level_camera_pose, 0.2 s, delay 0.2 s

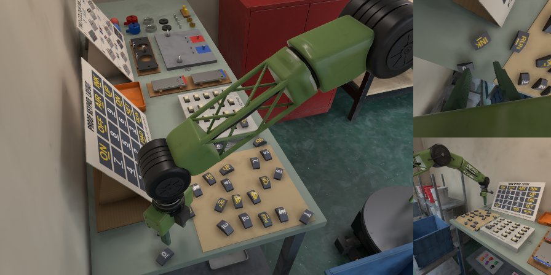R -82 716 396, 1 100 1, 57 -1 82, 46. Base. Camera 1613, 0 70 71, 100 0 0
R480679349501600501557499582046 B500500500

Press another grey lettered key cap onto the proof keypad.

R475684339500600500564500577046
